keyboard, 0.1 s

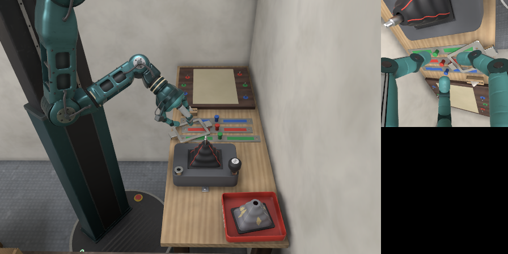R -30 700 814, 41 91 10, -62 20 76, 42, tips 0 -31 152, 25 14 152, -24 14 151. Base. Camera 883, -1 67 74, 100 1 0

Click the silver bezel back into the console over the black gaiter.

> a9 f17 w13 q2 j1 z6
